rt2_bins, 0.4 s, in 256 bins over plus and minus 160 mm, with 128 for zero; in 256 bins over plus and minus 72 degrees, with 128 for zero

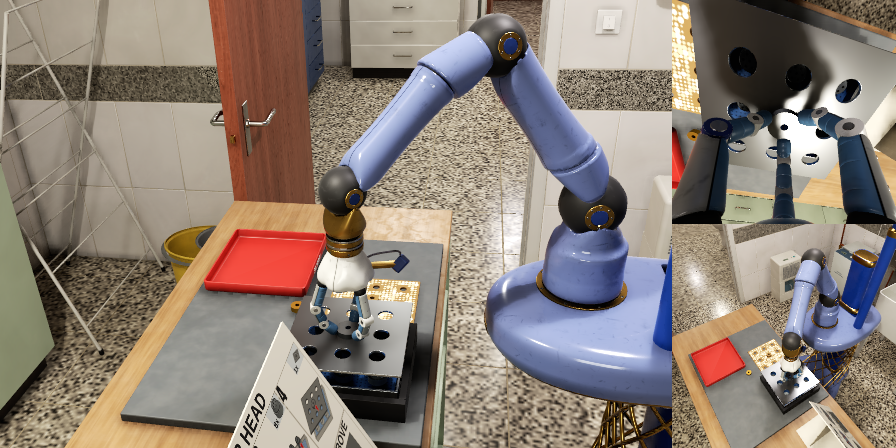R 463 198 122, 1 0 -100, 28 96 1, 34, tips 0 -24 146, 23 13 146, -21 12 146. Base. Camera 287 1148 841, 17 -86 -48, -98 -17 -5

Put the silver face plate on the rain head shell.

0 128 128 117 128 128 129 221 128 128 128 128 128 128 128 128 128 128 128 128
